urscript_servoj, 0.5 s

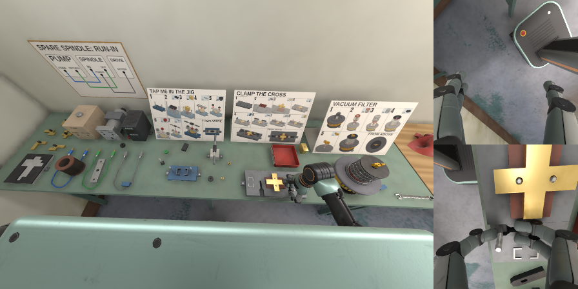R joints -19 31 114 29 -92 12, 322 -351 890, -1 0 -100, 100 -1 0, 24, tips 0 -21 130, 12 20 130, -12 20 131. L joints -58 32 123 18 -62 69, 108 330 832, 0 0 -100, -64 -77 0, 126, tips 0 75 145, 12 -74 147, -12 -74 147. Torso joints 861. Base. Camera 120 2 1609, 54 2 -84, 3 -100 0
servoj([-0.3255, 0.5368, 1.9837, 0.5043, -1.6098, 0.2138]) # right
rq_move(207) # right
set_thumb([0.000, -0.021, 0.130]) # right
set_index([0.012, 0.020, 0.130]) # right
set_middle([-0.012, 0.020, 0.131]) # right
servoj([-1.0140, 0.5543, 2.1394, 0.3219, -1.0776, 1.2004]) # left
rq_move(0) # left
set_thumb([0.000, 0.075, 0.145]) # left
set_index([0.012, -0.074, 0.147]) # left
set_middle([-0.012, -0.074, 0.147]) # left
set_torso([0.861])
set_base([0.000, 0.000, 0.0000])

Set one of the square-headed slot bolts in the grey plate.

servoj([-0.2771, 0.5105, 1.9506, 0.4881, -1.6317, 0.1903]) # right
